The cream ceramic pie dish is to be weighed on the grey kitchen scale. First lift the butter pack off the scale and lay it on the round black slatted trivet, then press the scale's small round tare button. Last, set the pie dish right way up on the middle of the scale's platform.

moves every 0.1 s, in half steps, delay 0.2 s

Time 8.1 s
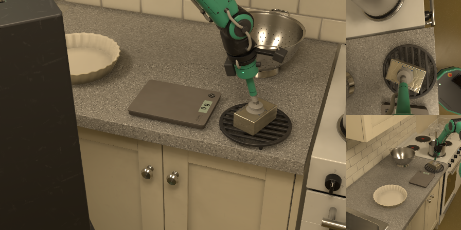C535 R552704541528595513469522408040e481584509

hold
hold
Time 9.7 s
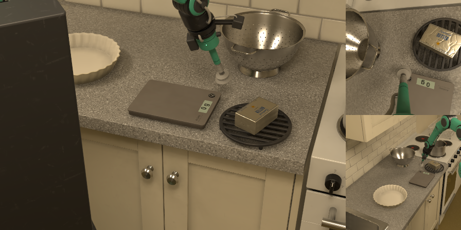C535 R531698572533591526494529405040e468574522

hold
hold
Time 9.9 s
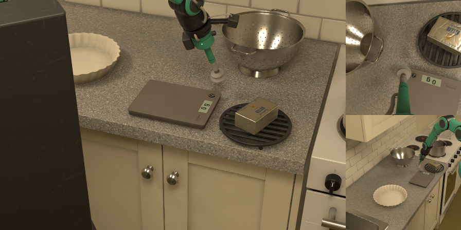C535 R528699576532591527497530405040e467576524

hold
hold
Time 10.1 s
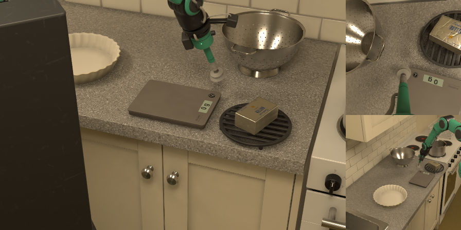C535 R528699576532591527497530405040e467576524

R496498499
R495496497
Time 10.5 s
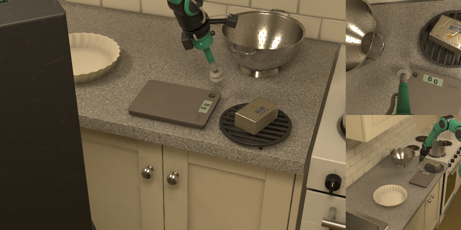C535 R528699576532591527497530405040e467576524

hold
hold
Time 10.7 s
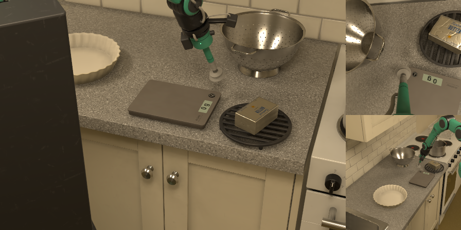C535 R528699576532591527497530405040e467575524

R499516494
R500532488500502500500
R504544487
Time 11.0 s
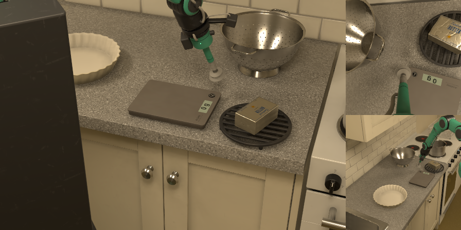C535 R528699576532591527497530405040e467575524

R507546495500502500500
R506542499
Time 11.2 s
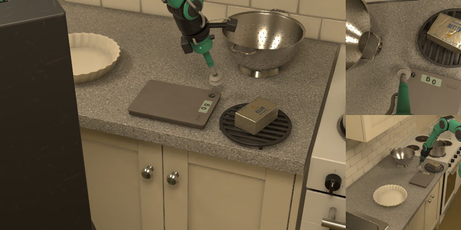C535 R528701575532591527497530405040e468578524

R507528503
R502514502
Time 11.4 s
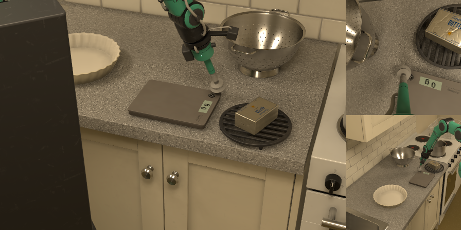C535 R529707574532591527496530405040e469582524

hold
hold
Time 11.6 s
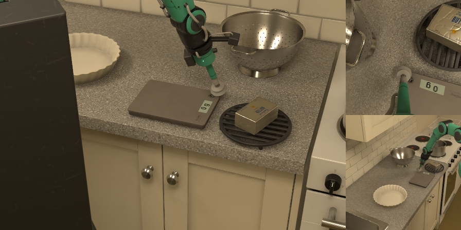C535 R530711574532591527496530405040e470586525

hold
R493488495
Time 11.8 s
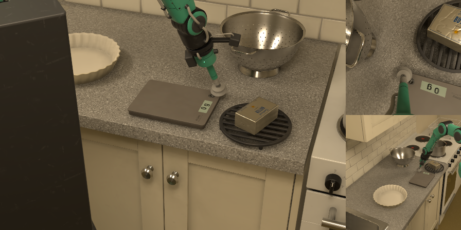C535 R531711575533591527496530405040e470586525

R489468494
R475440497500498498500
R460424501500496498500
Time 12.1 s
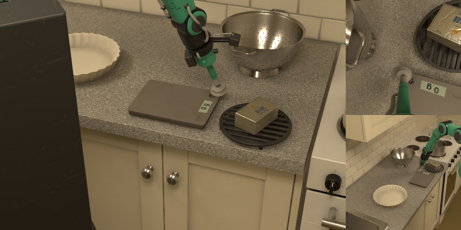C535 R530710574532591527495530405040e470585525

R434438514502490500500
R412466529500484500500
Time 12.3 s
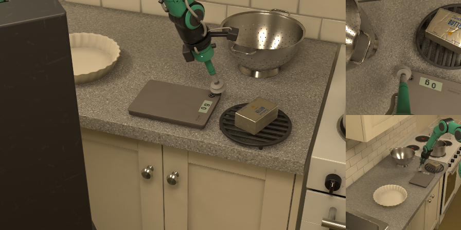C535 R528705574533591527496530405040e468579524

R407488536500482500500
R413494537500482500500
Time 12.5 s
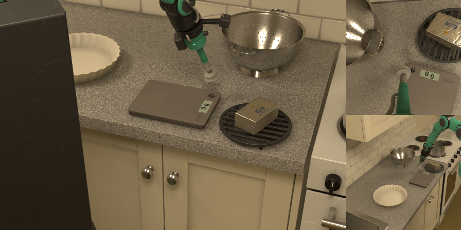C535 R522697575532590529499531405040e464571524

R409498535500482500500
R400498541502480500500
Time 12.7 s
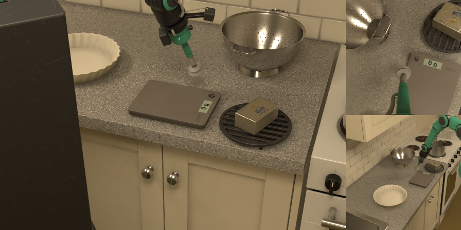C535 R512696579530590531506531405040e460568526

R394500542502480498500
R394500542502478498500
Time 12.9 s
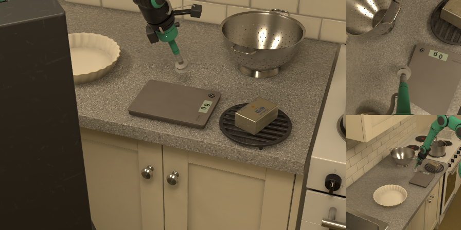C535 R503695583528590533512531406040e456566528

R394500542500478500500
R396498544500476500500
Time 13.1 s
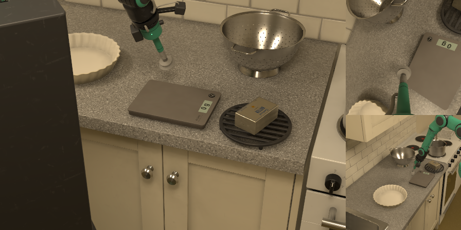C535 R492696587526590536520531407040e451565531

R398498543502476500500
R398498542502476500500
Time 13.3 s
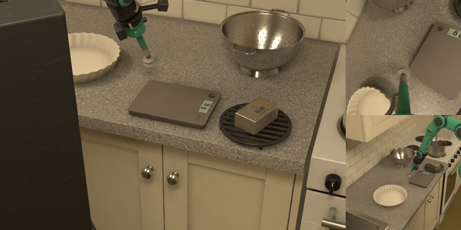C535 R480696592524590538528531409040e445564534

R398500540500476502500
R396502540500476502500
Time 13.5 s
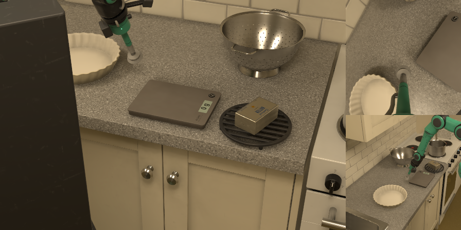C535 R472696595521589539534531411040e440564536

R398504542498478502500
R398504542498478500500
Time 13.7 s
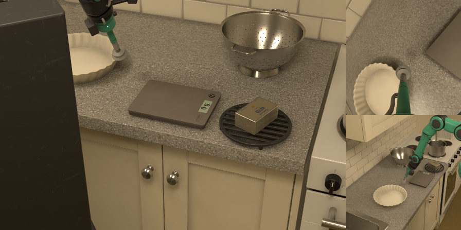C535 R459696601517589542544531416040e435564539

R403506538496478501500
R415506534496480503500
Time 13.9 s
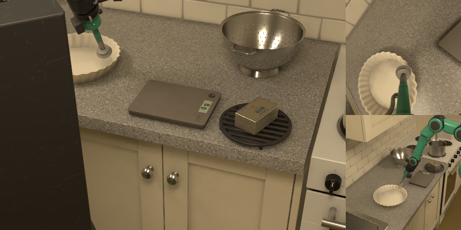C535 R450696604514589543549531419040e429564541

R432504527496484503500
R451502519498490500500
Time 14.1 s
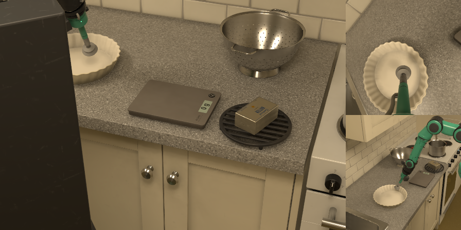C535 R437697610509590542557530423040e424566543

R472500511500494500500
Re490516478
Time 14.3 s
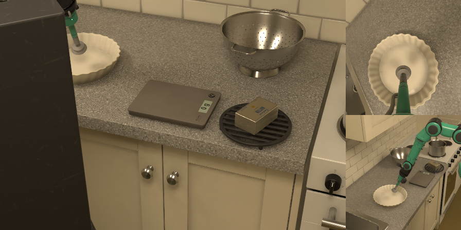C535 R430698613506591541561529427040e421567545

Re494516477
Re495514474
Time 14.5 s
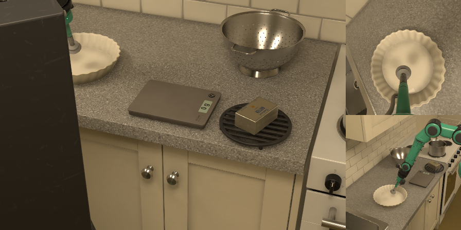C535 R427698614505591541563529428040e419568545

Re496514476
Re496514476
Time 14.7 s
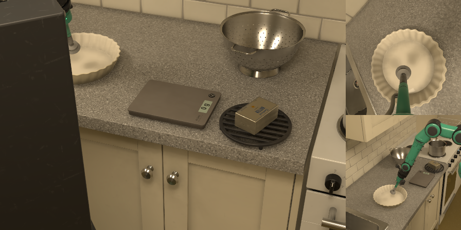C535 R426698614505591541563529428040e419568545

Re498514476
R502498498e498514476
R504498497
Re498514476
Re498514476
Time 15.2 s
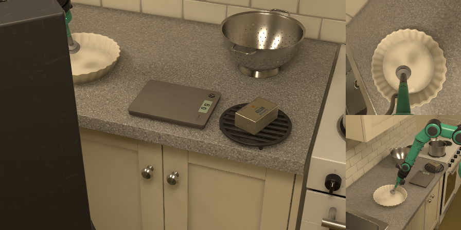C535 R426698614505591541563529428040e419568545

Re498514476
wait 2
R502514502498500500500
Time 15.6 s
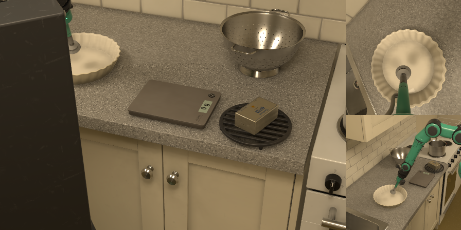C535 R427698614505591541563529428040e419568545

R503534507494500501500
R505552515488500502500
R504562522486500503500
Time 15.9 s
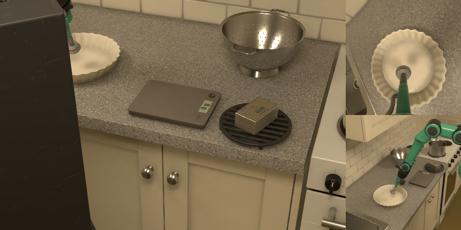C535 R427699614505591541563529428040e419569546

R504558522490500500500
R503544518
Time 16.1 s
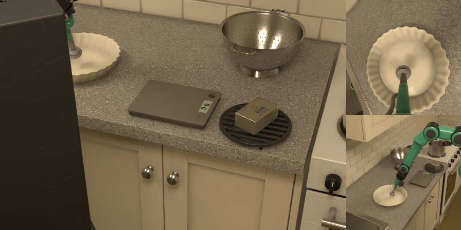C535 R427703616504592538563527427040e420574548

R503532516500500500500
R502526512
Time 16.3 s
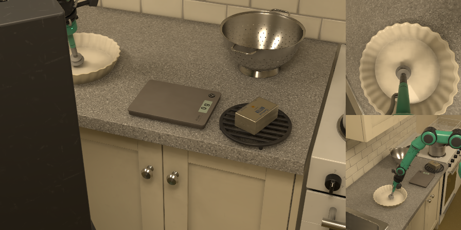C535 R428712619504595532563523426040e420582551

R501516504
hold
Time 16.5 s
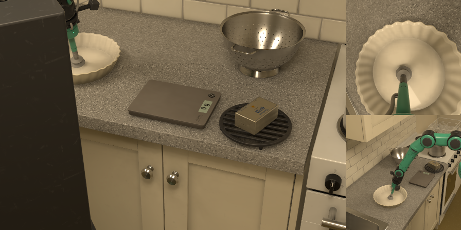C535 R428715621504595532563523426040e420586552

hold
R499502496500500500460
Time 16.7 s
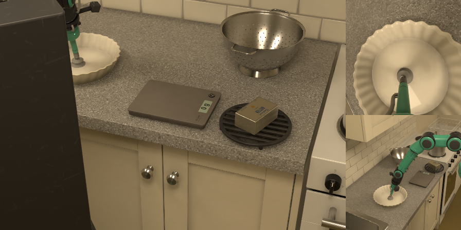C535 R428717622504595532563523426040e420589552

hold
hold
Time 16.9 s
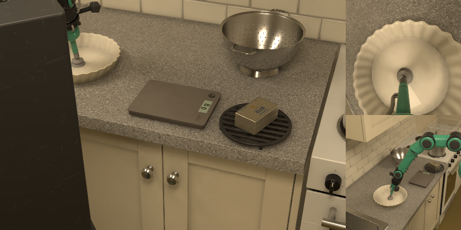C535 R428717622504595532563523426040e420589552

hold
hold
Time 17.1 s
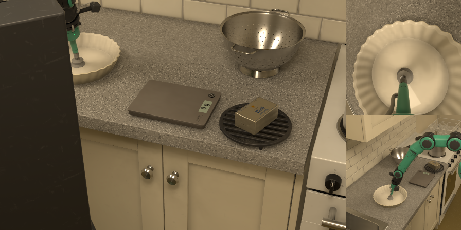C535 R428717622504595532563523426000e420589552

hold
hold
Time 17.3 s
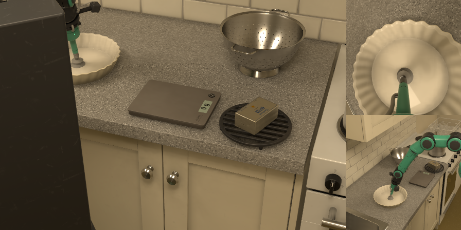C535 R428717621503595531563522425000e420589553

hold
hold
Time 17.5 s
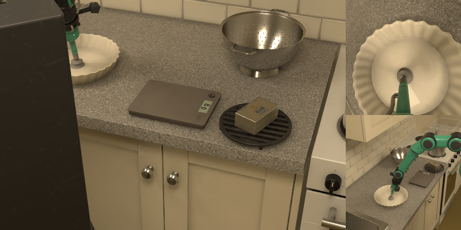C535 R428717621503595531563522425000e420590553

R501490508
R503474507
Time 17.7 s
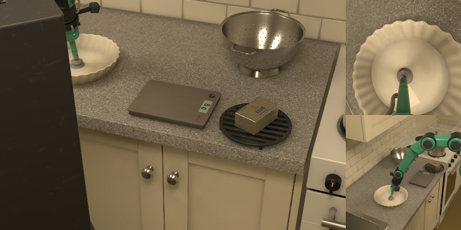C535 R428717621503595531563522425000e420590553

R505448507
R509424504
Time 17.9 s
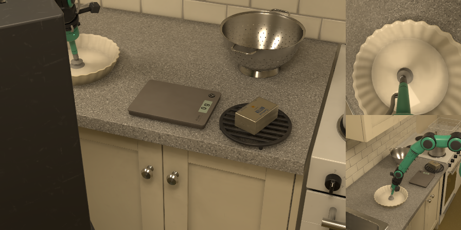C535 R428717620503595530563521425000e420589553

R522422486504504499500
R536436473502508500500
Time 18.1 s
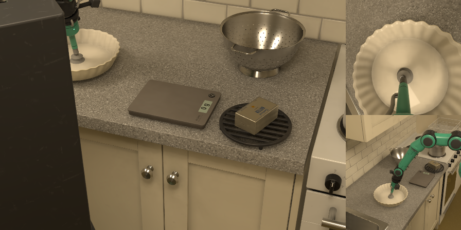C535 R428711621504595531563522425000e420585552

R536462475502508502500
R528480485502506500500
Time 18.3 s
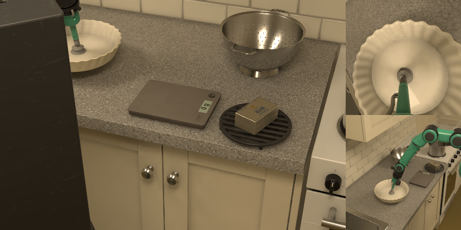C535 R431703618504595531562522424000e421578550

R513492495
R505494503502502500500
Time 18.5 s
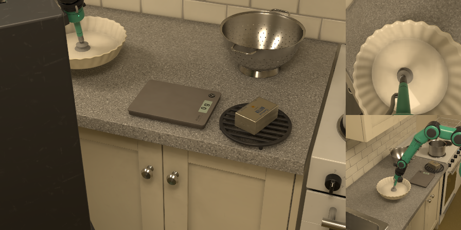C535 R435700615505595531559523423000e423573548

R501496504
hold
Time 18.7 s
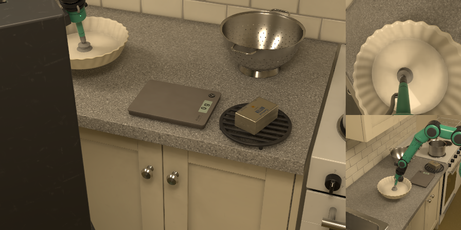C535 R436700615505595531559522422000e424572547

R500494502504500499500
hold
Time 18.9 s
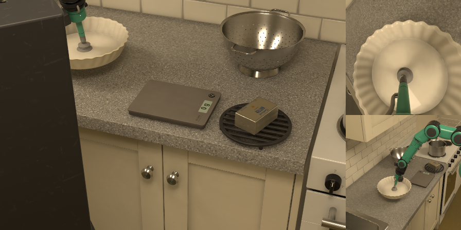C535 R436700615505595531558522422000e424572547

R507496497
R522496488502504500500
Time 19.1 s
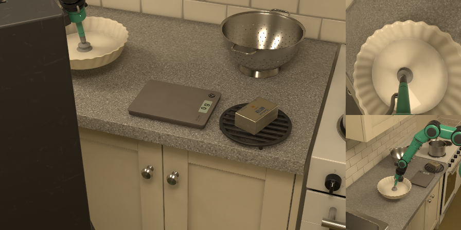C535 R436700615505595532558523422000e424572547

R543496471502510500500
R565496453502516500500
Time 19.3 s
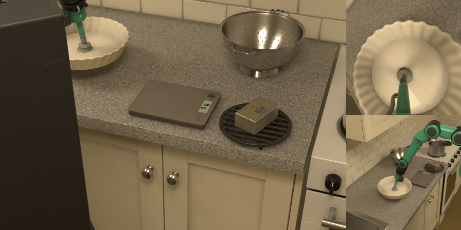C535 R436700614505595532558523422000e424571547

R580498438502520500500
R587496435502522500500
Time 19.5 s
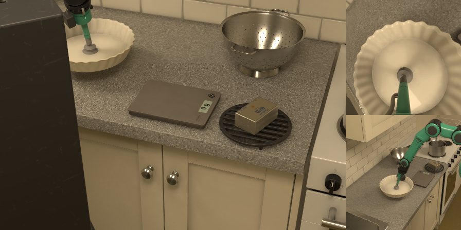C535 R440700611507595532556523420000e426570546

R589496434502524500500
R592496436502524500500
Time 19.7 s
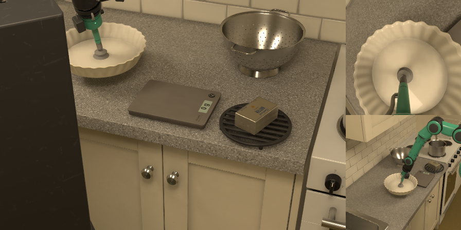C535 R451700603509595531548523415000e431568543

R591498432500524500500
R591496432500524500500
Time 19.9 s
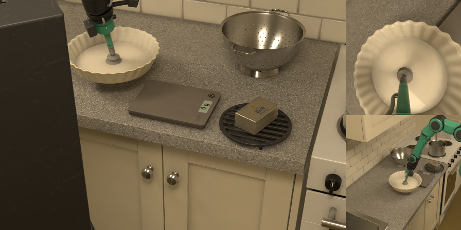C535 R461700595512594530539524411000e436567540

R593496432502526500500
R591498432502526500500
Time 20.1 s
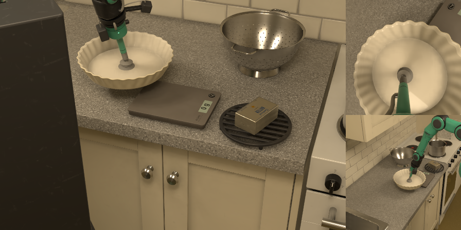C535 R470700588515595529531523408000e442566537

R589504434502524500500
R584516437502524500500
